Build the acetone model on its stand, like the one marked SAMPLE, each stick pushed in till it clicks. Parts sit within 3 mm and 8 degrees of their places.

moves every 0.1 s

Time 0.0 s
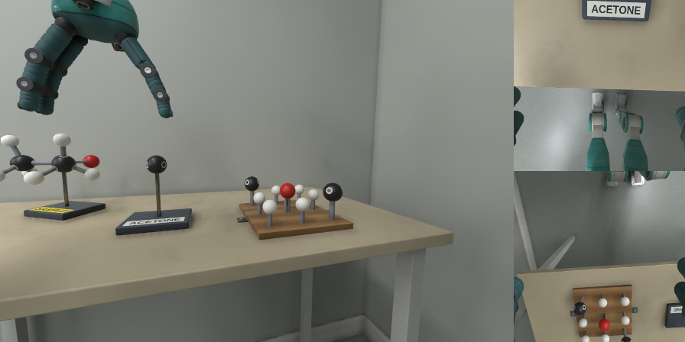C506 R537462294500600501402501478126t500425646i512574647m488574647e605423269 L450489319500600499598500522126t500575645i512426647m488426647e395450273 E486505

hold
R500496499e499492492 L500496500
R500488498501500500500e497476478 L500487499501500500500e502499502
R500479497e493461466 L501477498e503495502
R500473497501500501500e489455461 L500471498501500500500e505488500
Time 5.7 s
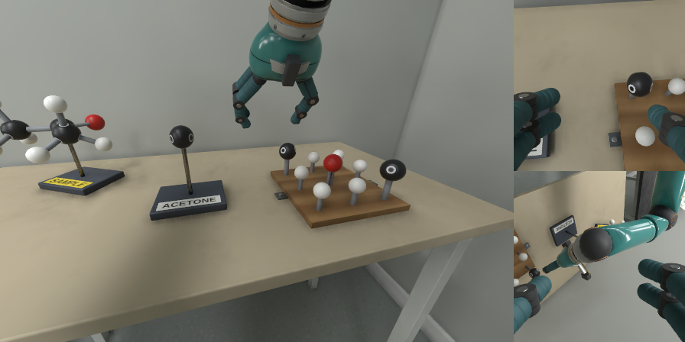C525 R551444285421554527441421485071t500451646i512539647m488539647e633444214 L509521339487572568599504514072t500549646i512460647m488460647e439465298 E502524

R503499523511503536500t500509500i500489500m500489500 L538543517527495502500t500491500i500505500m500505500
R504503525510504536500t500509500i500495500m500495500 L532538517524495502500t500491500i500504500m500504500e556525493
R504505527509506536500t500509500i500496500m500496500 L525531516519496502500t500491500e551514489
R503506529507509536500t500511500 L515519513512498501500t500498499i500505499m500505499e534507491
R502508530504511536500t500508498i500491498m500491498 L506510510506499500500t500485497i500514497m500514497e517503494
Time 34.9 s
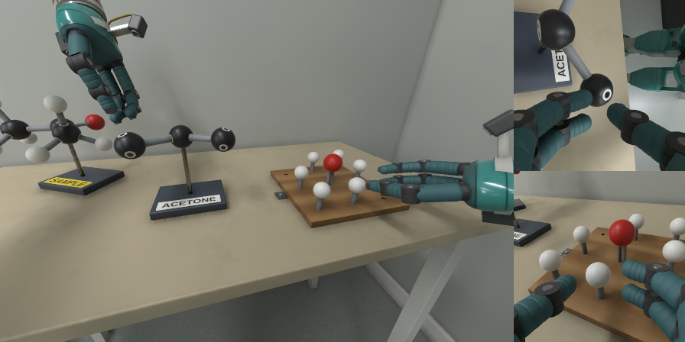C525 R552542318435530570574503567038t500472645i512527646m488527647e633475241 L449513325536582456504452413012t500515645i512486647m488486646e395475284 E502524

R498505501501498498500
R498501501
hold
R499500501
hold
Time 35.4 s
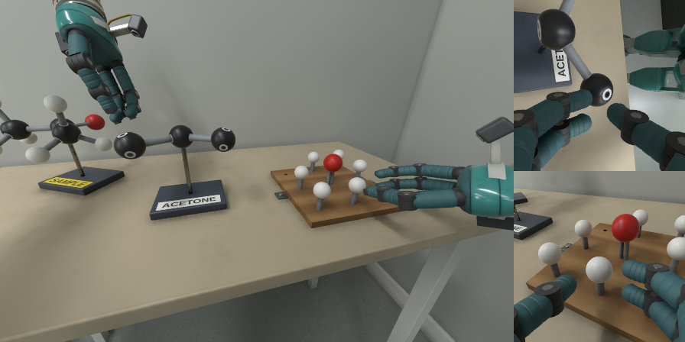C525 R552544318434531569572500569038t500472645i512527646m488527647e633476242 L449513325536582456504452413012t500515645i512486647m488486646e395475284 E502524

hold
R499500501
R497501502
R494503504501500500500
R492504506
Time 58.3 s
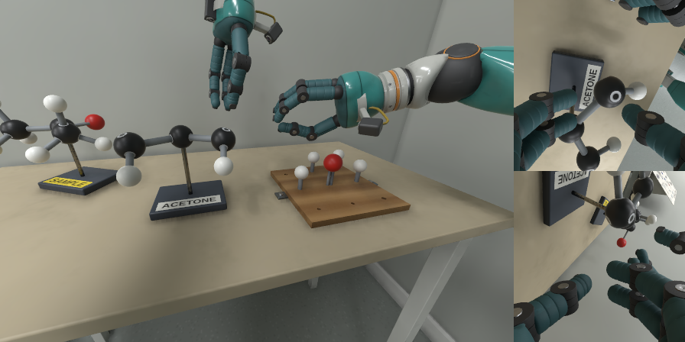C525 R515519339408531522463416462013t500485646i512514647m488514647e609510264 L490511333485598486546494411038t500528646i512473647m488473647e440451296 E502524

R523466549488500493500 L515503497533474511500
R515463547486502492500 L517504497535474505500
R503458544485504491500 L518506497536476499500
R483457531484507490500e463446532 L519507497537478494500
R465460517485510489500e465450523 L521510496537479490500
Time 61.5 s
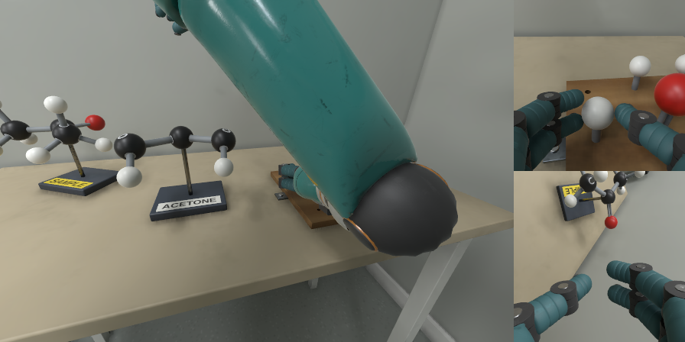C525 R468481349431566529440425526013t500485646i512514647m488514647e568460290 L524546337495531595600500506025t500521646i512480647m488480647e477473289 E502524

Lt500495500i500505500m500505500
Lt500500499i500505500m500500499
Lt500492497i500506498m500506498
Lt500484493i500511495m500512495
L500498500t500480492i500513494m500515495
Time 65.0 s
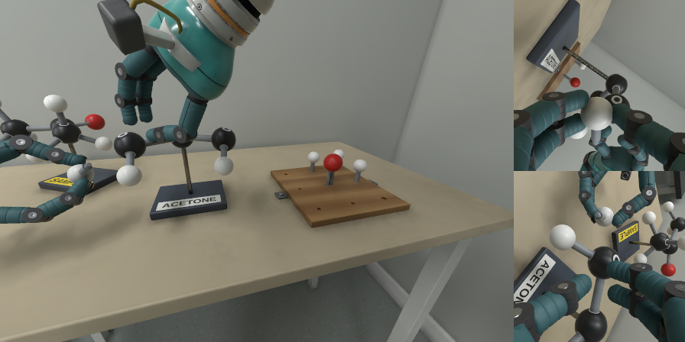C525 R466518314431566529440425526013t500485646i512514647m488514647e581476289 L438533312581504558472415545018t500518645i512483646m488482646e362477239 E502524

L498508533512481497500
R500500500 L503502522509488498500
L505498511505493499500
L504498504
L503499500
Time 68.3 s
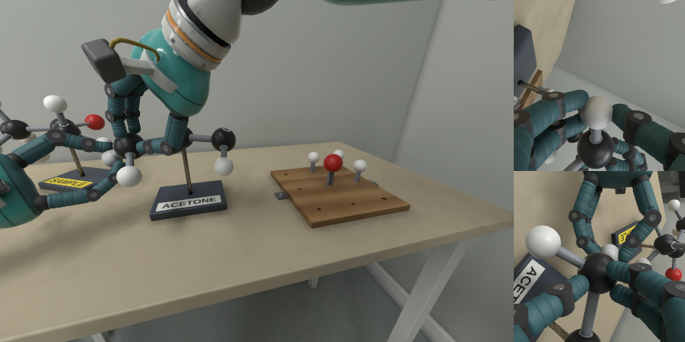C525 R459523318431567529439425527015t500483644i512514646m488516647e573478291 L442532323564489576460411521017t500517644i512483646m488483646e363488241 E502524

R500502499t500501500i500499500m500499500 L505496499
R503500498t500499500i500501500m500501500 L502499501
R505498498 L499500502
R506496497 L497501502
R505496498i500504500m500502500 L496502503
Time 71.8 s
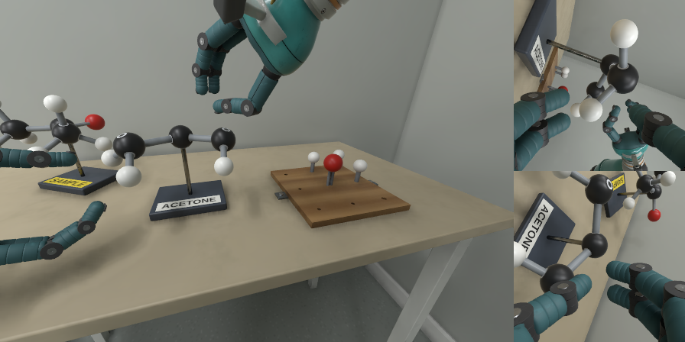C525 R488509322434557549451418530012t500485645i512514646m488514646e600475280 L447534302568488572470406513050t500534645i512467646m488467646e361502215 E502524

R541488515505511504500 L536502477507500511500e527557446
R550485518506514505500 L545501480509499515500e539563452
R555483521507516506500 L553502488510498519500
R556484523507517506500 L557503500510497522500
R557483523507517506500 L558502510510496524500
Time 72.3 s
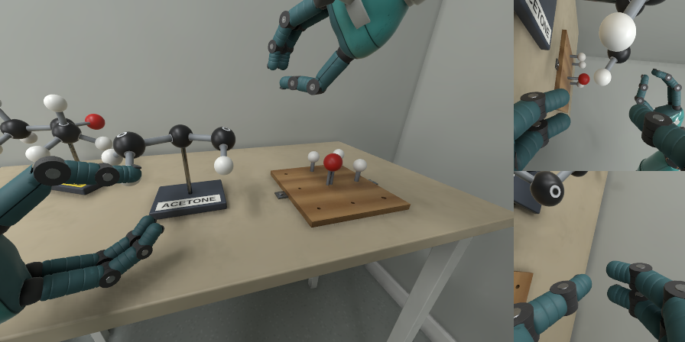C525 R512501331443547568465412532012t500485645i512514646m488514646e618475266 L468535294569495572494400499050t500534645i512467646m488467646e383534195 E502524

R556483522507516506500 L556502518510496526500e546542533
R557483523507516506500 L554502524509495527500e538532553
R556483523507516506500 L552502528508494527500e533522571
R555485523507516506500 L550502530508494527500e531511585
R548485520506515505500 L549501532508494529500e533498595
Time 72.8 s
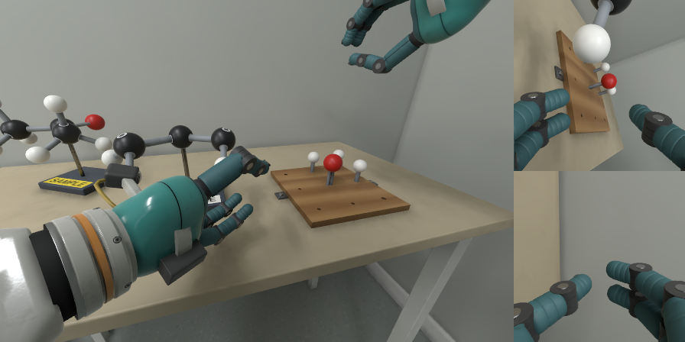C525 R546491344464530589486405526012t500485645i512514646m488514646e629475251 L501536307558515580546413483050t500534645i512467646m488467646e405550224 E502524

R540487516505512504500 L548502533507493530500e541484600
R528491511504508503500 L547501533507492532500e550472596
R516496506502505502500 L547501532506492534500e560462587
R507498503 L545500529506493534500e564451577
L542499526505494534500e566440567
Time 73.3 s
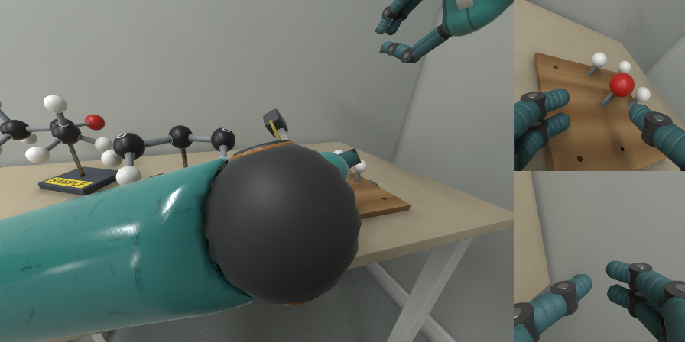C525 R559487349475523594494403522012t500485645i512514646m488514646e631474246 L526538323533530590588456482050t500534645i512467646m488467646e433534272 E502524

L536499522504494532500e564437551
L530499519503495527500e558442533
L521499515502496520500e543457517
L511500511501498511500e525475508
L505501507500499505500e511488503
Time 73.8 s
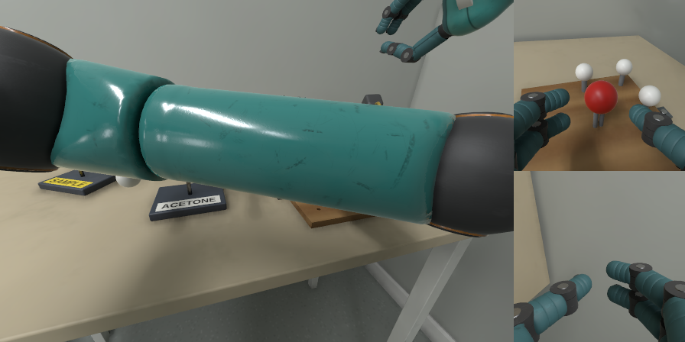C525 R559487349475523594494403522012t500485645i512514646m488514646e631474246 L539538332511533594599498489050t500534645i512467646m488467646e460509287 E502524

Le504492503
L501500501
hold
hold
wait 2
L501501502e500495502
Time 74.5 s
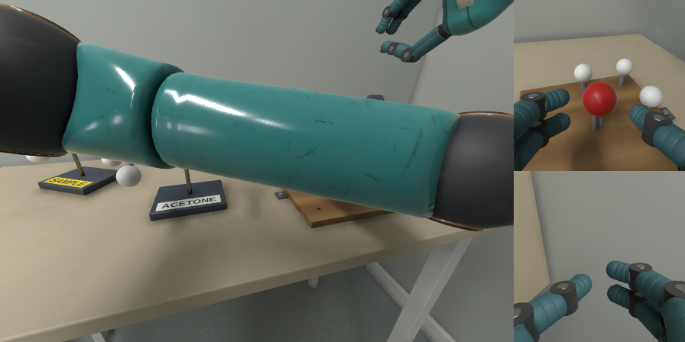C525 R559487349475523594494403522012t500485645i512514646m488514646e631474246 L540539334510534594599500489050t500534645i512467646m488467646e461507288 E502524

L501503504500501500500e502492503
L502504508e502491503
L502506511e503493502
L502506513e504493501
L501505513t500497500i500504500m500503500e503493502
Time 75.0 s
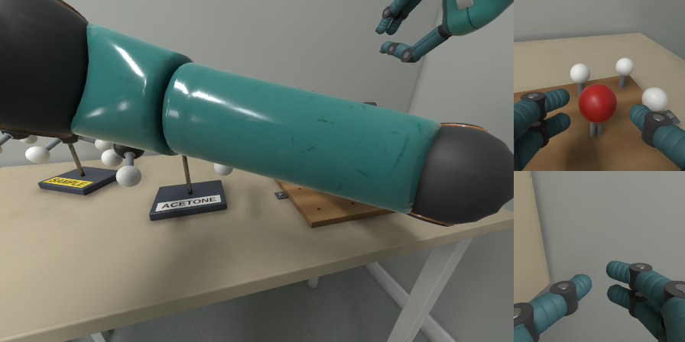C525 R559487349475523594494403522012t500485645i512514646m488514646e631474246 L541541338511534593599500489050t500534645i512467646m488467646e462503289 E502524

L501503509t500496500i500505500m500504500e503492502
L501503505t500496500e503494502
Lt500496500i500505500m500504500
Lt500496500i500505500m500504500
Lt500496500i500505500m500504500
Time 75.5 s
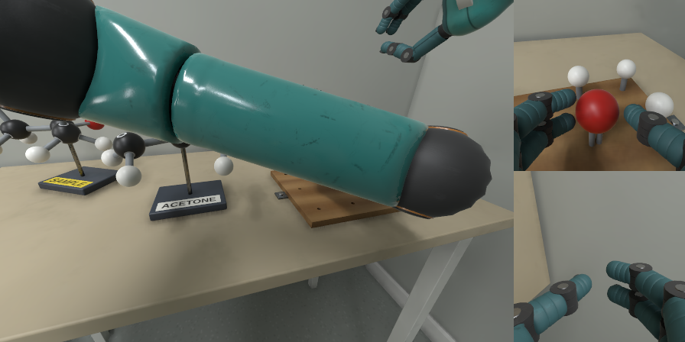C525 R559487349475523594494403522012t500485645i512514646m488514646e631474246 L541542341511534593599500488041t500530645i512472646m488472646e464500290 E502524

Lt500496500i500505500m500504500
Lt500496500i500505500m500504500
Lt500496500i500505500m500504500
L500500501t500501500i500499500m500504500
L500498501t500496499i500503499m500502500
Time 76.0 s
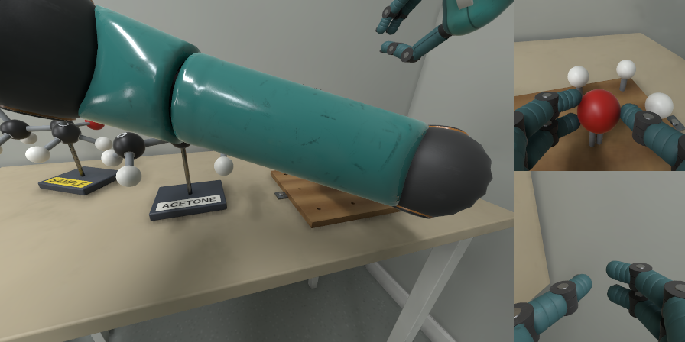C525 R559487349475523594494403522012t500485645i512514646m488514646e631474246 L541542341511534593599500488033t500526646i512477647m488476646e464500290 E502524

L500495500t500487496i500510497m500508498e502490503
L501488500t500480493i500515495m500512496e503480505
L500481501t500485495i500512496m500510496e502474507
R499500499 L498478502499501499500t500485495i500513496m500512496e498472508
R497500498 L495477504499502497500e492470509
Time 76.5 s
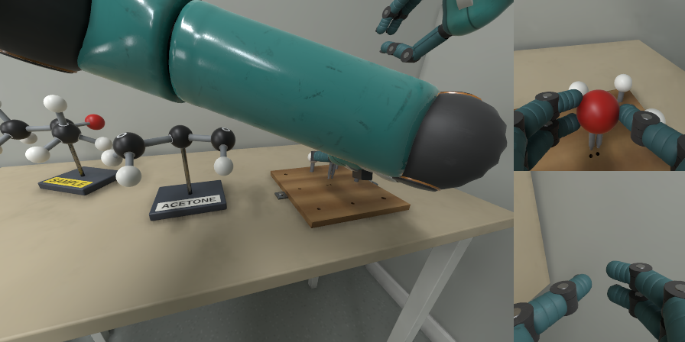C525 R559487349475523594494403522012t500485645i512514646m488514646e631474246 L541535341512534593599499488030t500524645i512478646m488477646e464490293 E502524

R491499493500499499500 L488478509499505492500m500511497e476471511
R484499487499498498500 L479480515498509486500e455479512
R470499482498497497500 L469480519497514479500m500512497
R457498480497496496500 L463479521494519475500t500483494i500514496m500513496
R448502481497496497500e479507533 L461481519490522476500t500482494i500515496m500514496
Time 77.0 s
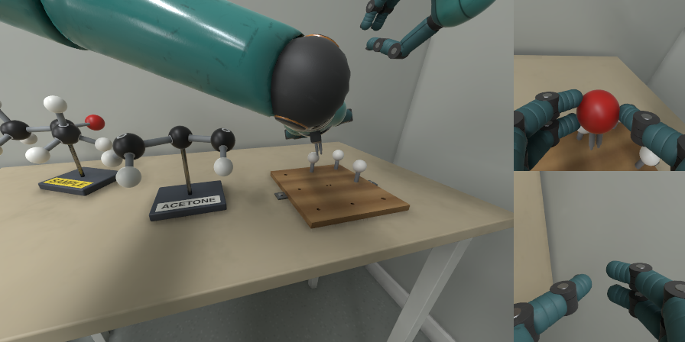C525 R547486342472527592489404525012t500485645i512514646m488514646e628475252 L530524349540532586590470469030t500524645i512478646m488477646e436480298 E502524

R446503484498497497500e472510539 L461482516487523480500t500479492i500517494m500516494
R448506487499498498500e466514541 L463486511484523486500m500516495
R450508489e463517539 L463490509481521491500
R453511491499499500500e461517535 L464492508479519495500
R457511492e461516530 L466493507478515500500
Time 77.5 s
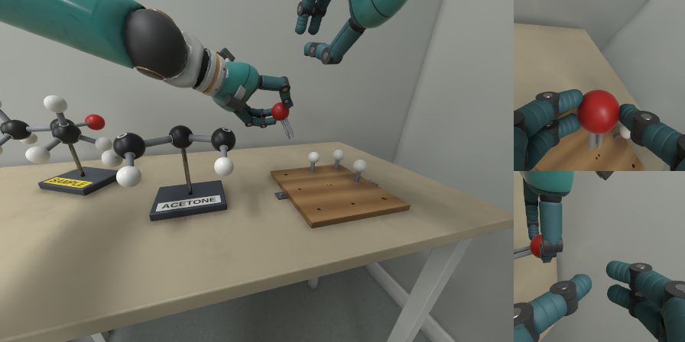C525 R519490336470529591486404526012t500485645i512514646m488514646e610482272 L511517355575540552564438455029t500524645i512478646m488477646e406466290 E502524

R460514492500500500500e461517525 L467496506478512503500e516437495
R458516490e456519523 L465496506476509507500e525448497
R452522488501501501500e449523521 L459502505471507512500e531462500
R449529485501502501500e444528517 L453505505467503516500e531480504
R451532482501503502500e444530510 L452507505467499519500e526500508
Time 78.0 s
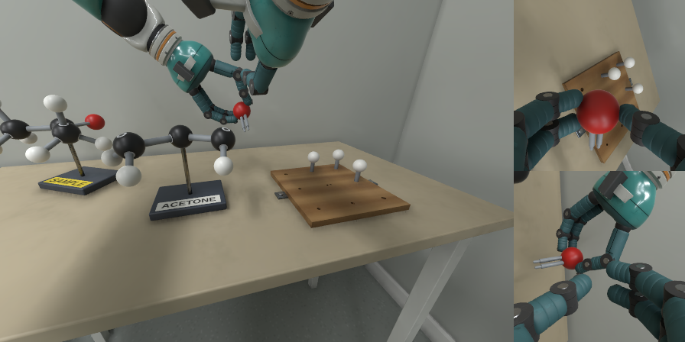C525 R495500330471528591487404525012t500485645i512514646m488514646e585494285 L490516357572567515569431478029t500524645i512478646m488477646e418443289 E502524

R456537479501503502500e449532503 L452511504468495520500e522517513
R463539477502503503500e455532497 L455514503470492520500e521529515
R469537478502503503500e463529493 L460514501474491519500e522537515
R476532482502502502500e471525491 L467513499479492516500e520539513
R483526488501502502500e480519492 L475511496484494512500e517535509
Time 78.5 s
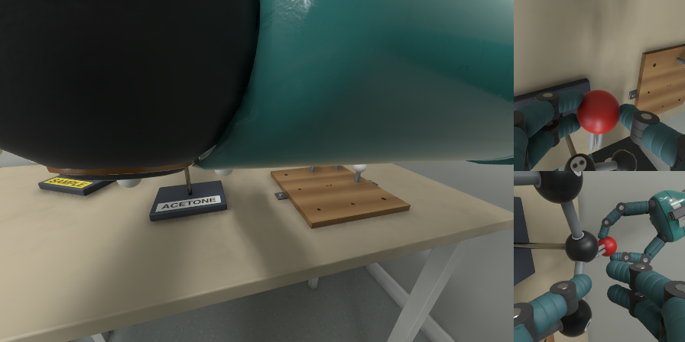C525 R475519319475523594493403522012t500485645i512514646m488514646e563510283 L466522358546587483589457517029t500524645i512478646m488477646e428457296 E502524

R490518495 L485509494490496507500
R495508501 L494504494495498503500
R499504502500500500500 L499502495
R500502501
hold
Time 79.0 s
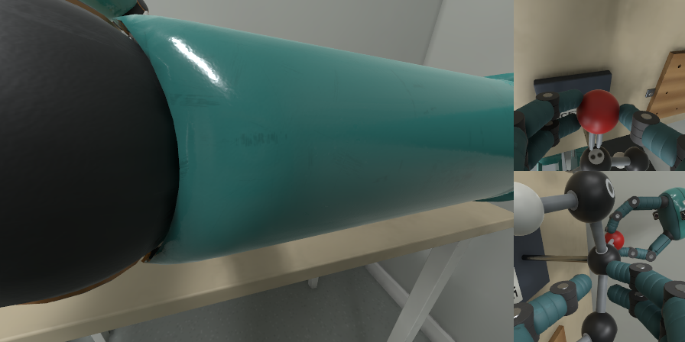C525 R473524318475523594495403522012t500485645i512514646m488514646e559513282 L462524356540588476590465525029t500524645i512478646m488477646e430461297 E502524

R500500501
hold
hold
R500499501 L501499497
R499499502 L502499495
R498500505 L502498495e489492496
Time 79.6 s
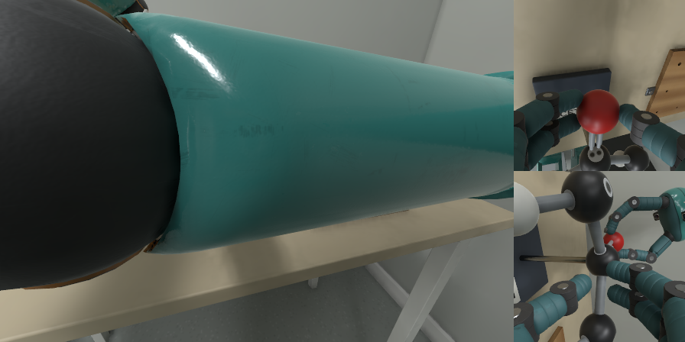C525 R472524319475523594495403522012t500485645i512514646m488514646e559513282 L463524355540588476591465525029t500524645i512478646m488477646e428459296 E502524

R497500507 L502499495e489494496
R496501509 L502499495e493494497
R496500509 L502498496
R497501509 L501500495
R498502508 L501501494
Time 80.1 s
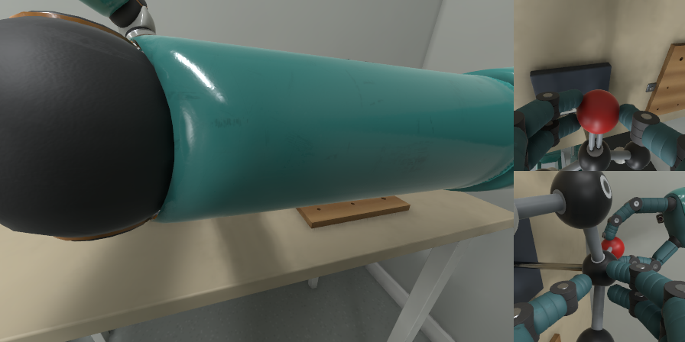C525 R471525324475523594494403522012t500485645i512514646m488514646e559512283 L463524352540588476591465525029t500524645i512478646m488477646e424456295 E502524

R498501506 L501500494
R499501503 L501499495
L501500497
hold
hold
hold
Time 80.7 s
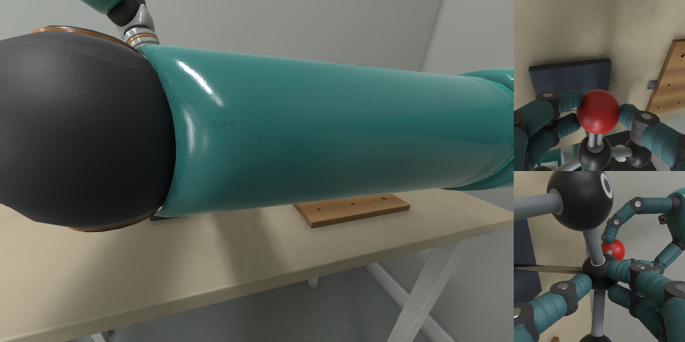C525 R470525325475523594494403522012t500485645i512514646m488514647e558512283 L464524350540588476591465525029t500524645i512478646m488477646e422454294 E502524

R500500503 L501500497t500470487i500524491m500524491
R499500506 L502500493t500466482i500528488m500528488
R498500507 L502500491t500465482i500529488
R498501509m500499500 L503501489499500499500m500528488
R498501510 L504501487
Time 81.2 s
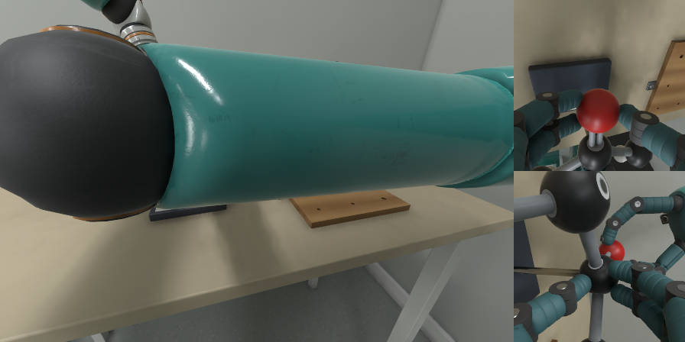C525 R470525326475523594495403522016t500484645i512516647m488517647e558512283 L464524349541589479590465526028t500523645i512478646m488478646e420452293 E502524

R498501510t500504499i500496499m500495499e499495503 L505501486
R499501510t500505499i500494498m500493498
hold
hold
R500501506t500502500i500497499m500496499 L505502492
R501500502t500499500i500499500m500499500 L504502496
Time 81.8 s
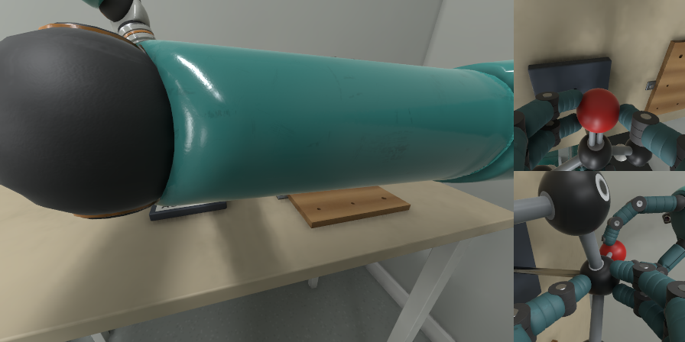C525 R470525326475523594494403523017t500484644i512517647m488519647e558511283 L464523349541589479590465526028t500523645i512478646m488478646e419451292 E502524

R502500499i500501500m500501500 L502503500
R503500495 L501502503
R503499493t500499500 L500501503
R502499493t500499501i500502500 L500500503
Rt500498501i500501500m500499499 L500500503
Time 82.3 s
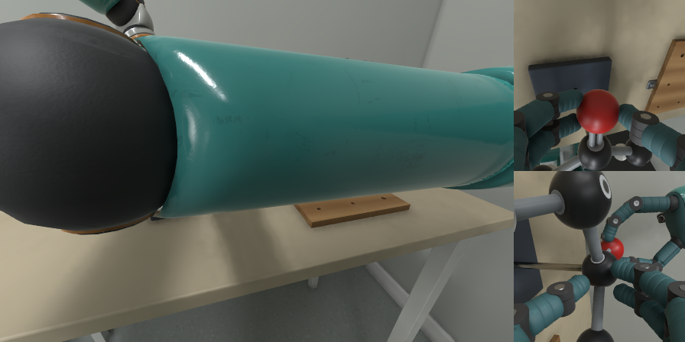C525 R471524324475523594495403522019t500483644i512518647m488520648e559512283 L464524350541588476590465525028t500523645i512479646m488478646e422454294 E502524

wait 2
L500500503501500500500
Lt500473488i500522492m500521492
Rt500499500 Lt500490497i500508498m500508498
Lt500501500i500499500m500499500
Lt500502500i500498500m500498500
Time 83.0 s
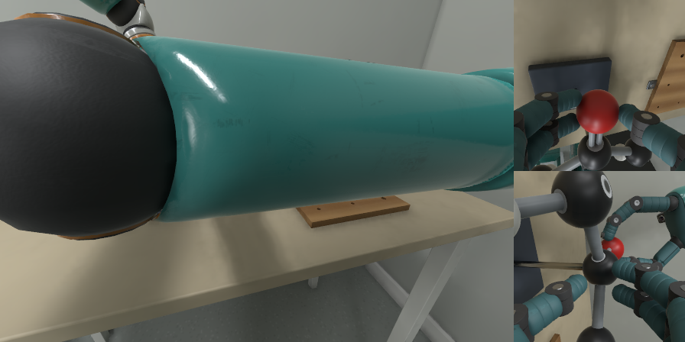C525 R471525324475523594494403522021t500481645i512519647m488518647e559512283 L464524350541588476590465525031t500525645i512477647m488476646e422454294 E502524

Lt500502500i500498500m500498500
hold
Lt500504500i500496500m500497500
R500499498 L500499500t500507500i500492500m500492500
R501499496 L499497501i500492500m500491500
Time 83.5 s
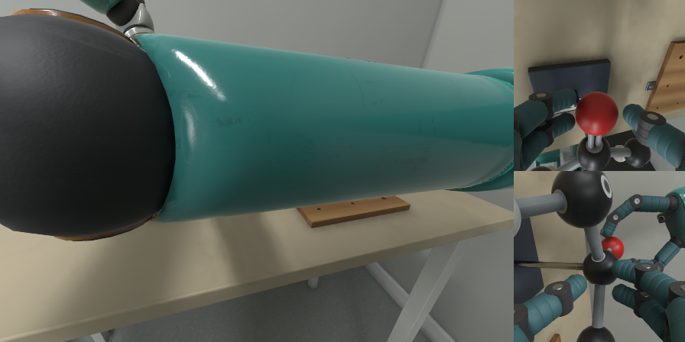C525 R471524323475523594494403522021t500481645i512519647m488518647e559512283 L464524351541588476590465525040t500529645i512473647m488471647e422454294 E502524

R502498492 L496492502t500505501m500495500
R504497488t500495500i500504499m500504500 L494488503
R505495486499500501500t500491500i500508499m500509500e502499500 L494485503499498500500
R506494489498500503500i500508500m500508500 L496485502498494500500t500496500i500505500m500504500
R509488499494501509500 L501485499497486501500t500488500i500512500m500512500
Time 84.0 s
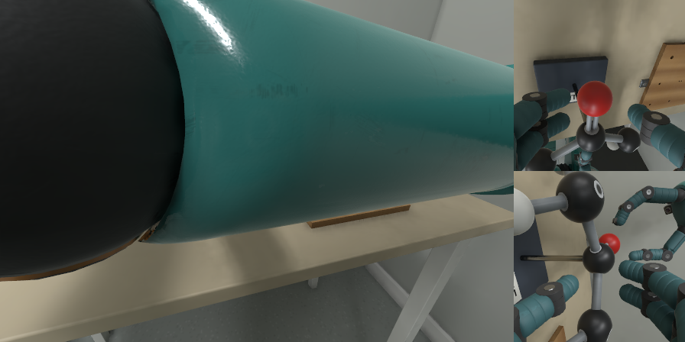C525 R473522318474524594498403525036t500473645i512525647m488526647e560512282 L462517352542588478588466531046t500532646i512469647m488468647e422453294 E502524

R512483508489501516500 L506486495495477501500t500487500i500512500m500512500e487475488
R518477513485502522500i500501500 L510483488495469498500t500487500i500513500m500512500
R524473514483502525500e530502496 L512481482496464496500t500494500i500506500m500511500
R529473512483503526500e534503493 L512482476497464494500t500494500i500506500m500505500e459467466
R535476510484504525500e536506489 L513486471499465492500i500504500m500505500e459473463
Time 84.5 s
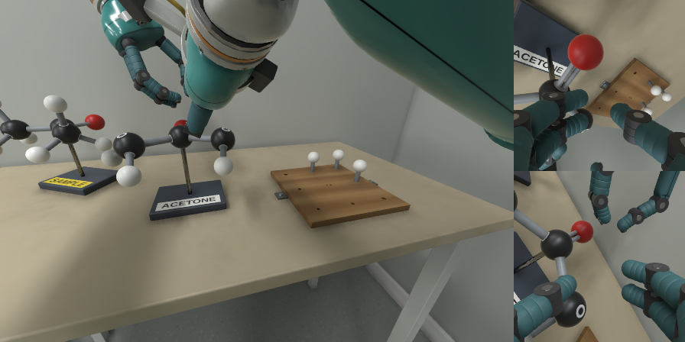C525 R485509324465537586538422549038t500472645i512527647m488527647e574514280 L467508344554584500553466578017t500517646i512483647m488483647e408436282 E502524

R540480508485504525500e539509484 L514491467500466490500t500490496i500508497m500506497e462478461
R548489507486504524500e546513476 L517502460500467487500t500498499i500502499m500501499
R554496507487505523500e551514467 L518510457501469485500t500501500m500501500
R557505507489505522500e553515458 L517516462501475486500
R557514507490504520500e552514451 L515519471501481489500i500499501
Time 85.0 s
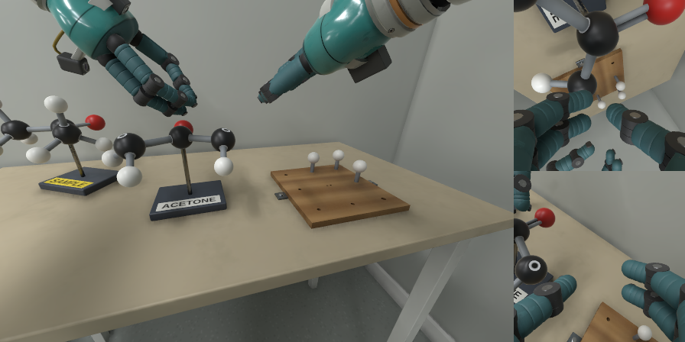C525 R512507327454539580569459560038t500472645i512527647m488527647e598520265 L475511325563570533497460591012t500515645i512486646m488486646e394426265 E502524

R556522508492504517500e547512447 L510518483500489493500
R554524509494504514500e541507446 L507510494500495496500
R551529509495504513500e535503447 L504506499
R549532509496503512500 L502503500
R548535509497503510500
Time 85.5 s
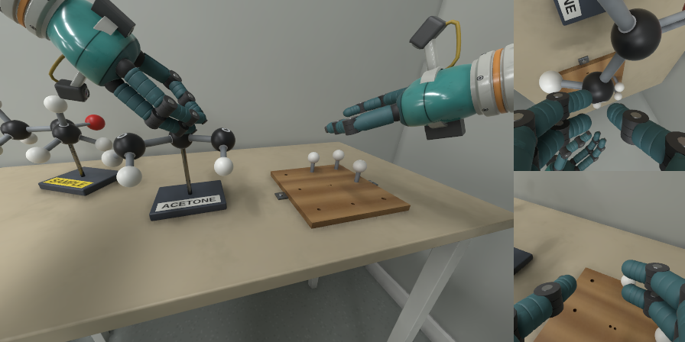C525 R541522331450536579580484558038t500472645i512527647m488527647e619523237 L478516322564567538488460591012t500515645i512486646m488486646e396426267 E502524

R547536510497503510500
R544536511497502509500
R539535511498502508500
R531531512499502506500
R522525511499501504500
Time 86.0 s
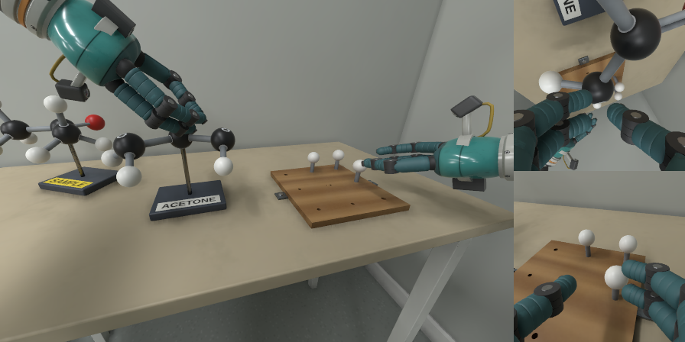C525 R560539336448532579583497556038t500472645i512527647m488527647e628517225 L478515322564567538488460591012t500515645i512486646m488486646e395427267 E502524

R512515509499501502500
R505509507500501501500
R500504504
R499501502
R499500501
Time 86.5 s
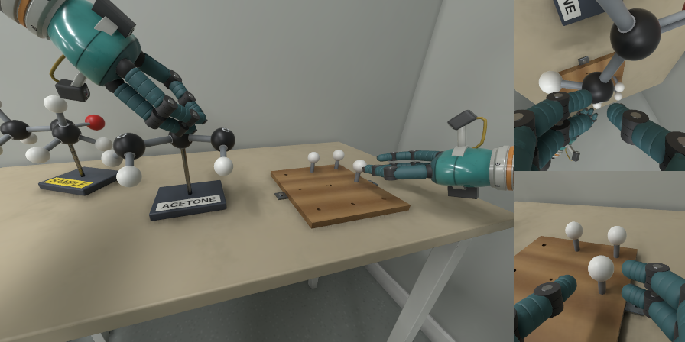C525 R563544339448531580583499555038t500472645i512527647m488527647e629514227 L478515322564567538488460591012t500515645i512486646m488486646e396427267 E502524

hold
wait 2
R499500501
R498501503
R496503507
R494504510
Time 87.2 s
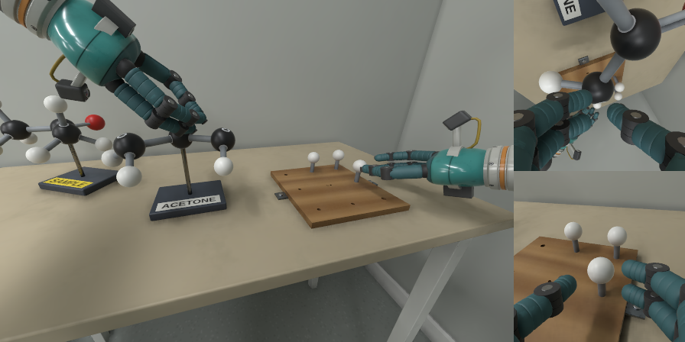C525 R562544340448531580583499555038t500472645i512527647m488527647e628515229 L478515322564567538488460591012t500515645i512486646m488486646e396427267 E502524

R492504511
R493504510t500503500i500496500m500496500
R495503507t500504500i500495500m500495500
R497502505i500495500m500495500
Rt500504500i500495500m500495500
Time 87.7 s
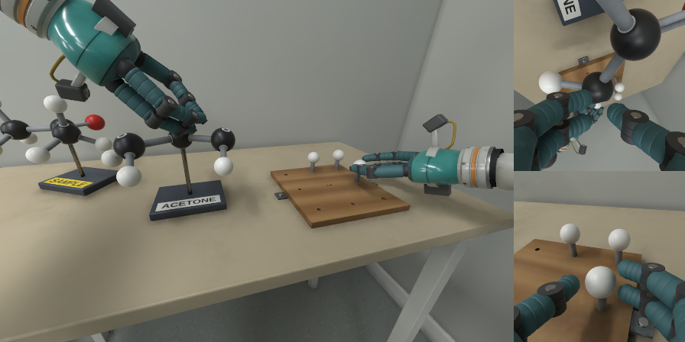C525 R559546345448531580583499555031t500475645i512523647m488523647e624518233 L478515322564567538488460591012t500515645i512486646m488486646e396427267 E502524

Rt500504500i500495500m500495500
Rt500504500i500495500m500495500
Rt500504501i500495500m500495500
Rt500499501i500495500m500499500
Rt500499500i500495500
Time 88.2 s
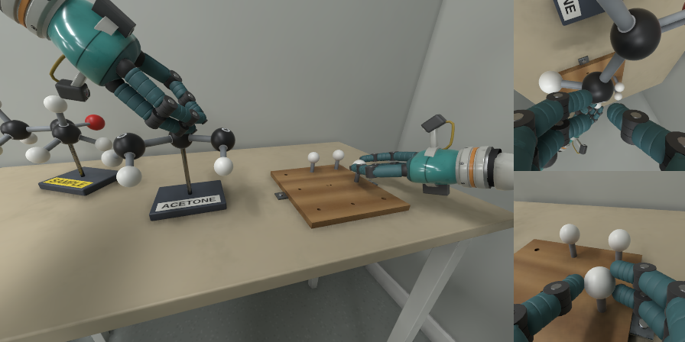C525 R559546345448531580583499555022t500478646i512517647m488518647e624518233 L478515322564567538488460591012t500515645i512486646m488486646e396427267 E502524

Rt500506498i500497499m500495499
R500498500t500515495i500492497m500490497
R500495500t500515495
R500488500t500515494i500490496m500489496e505492502
R500482500t500515494i500489495m500487495e505490502
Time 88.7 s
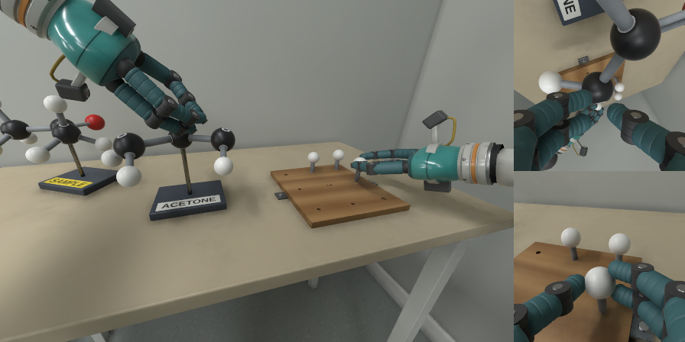C525 R559544345448531580583499555019t500480645i512516647m488517647e625516234 L478515322564567538488460591012t500515645i512486646m488486646e396426267 E502524

R499479500499500501500t500516494i500488495m500486495e503493501
R495479499496500504500e501496502
R489487498490501508500t500517494e497503505
R481492497483503514500t500517493i500488495e492509509
R470498493475504521500i500487495m500485494e486513512
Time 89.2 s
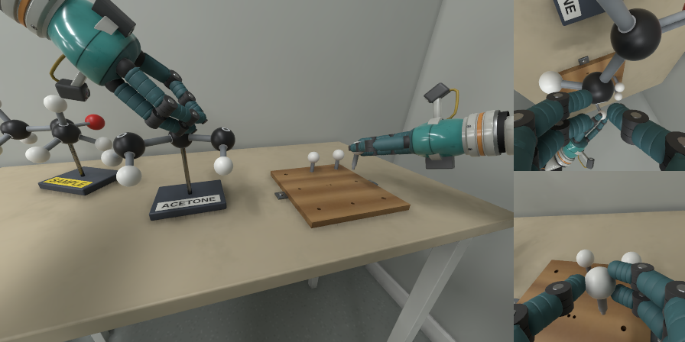C525 R556536345446534577584512553018t500481645i512515646m488517647e624516236 L478515322564567538488460591012t500515645i512486646m488486646e396426267 E502524

R461500488469504526500t500518493e483515515
R455499485466504528500e481515516
R454501482465503529500t500520492i500486494m500484494
R453498483466501529500t500521491i500485494m500483493
R453500484466500529500i500484494m500482493
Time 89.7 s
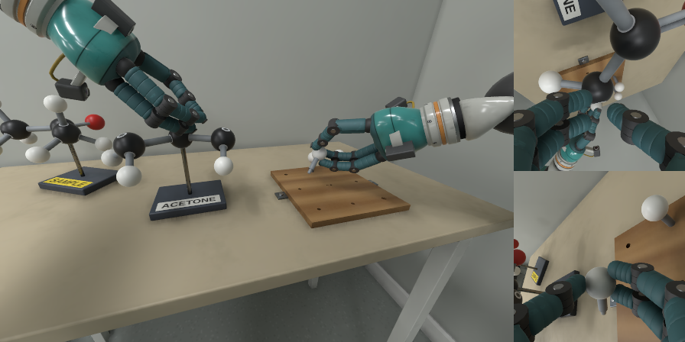C525 R533535337431543558564574521018t500481645i512515646m488517647e614525244 L478515322564567538488460591012t500515645i512486646m488486646e396426267 E502524

R452499488466499529500
R454500493466498528500
R458501504465496527500
R464502514466495526500
R472501520471495521500
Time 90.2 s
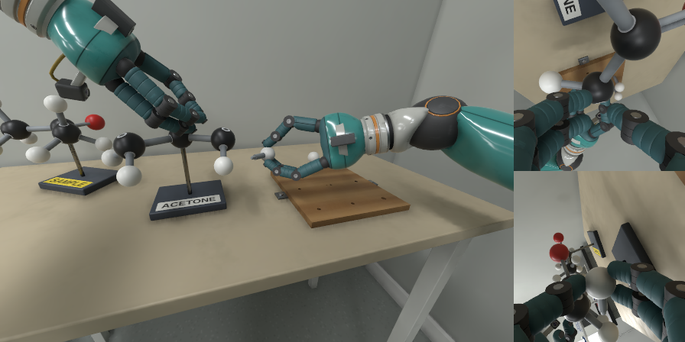C525 R507536335408526528514591461018t500481645i512515647m488517647e595533254 L478515322564567538488460591012t500515645i512486646m488486646e396426267 E502524

R480501520478496515500
R488499513487497509500
R494498505494499504500
R498498501498500501500
hold
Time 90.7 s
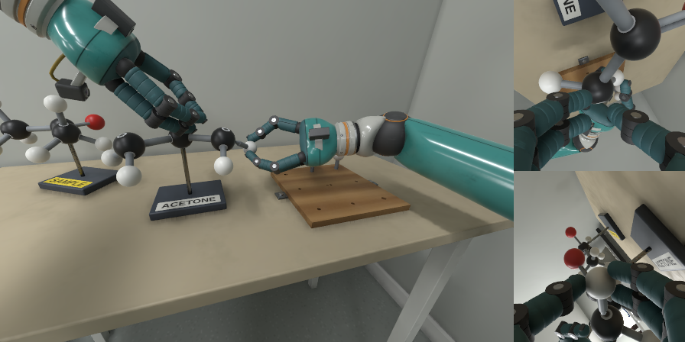C525 R500535341403516519502581441018t500481645i512515647m488517647e585533261 L478515322564567538488460591012t500515645i512486646m488486646e396426267 E502524

R499500500
hold
hold
hold
R499501499 L501501501
R498501498499501500500 L501502501
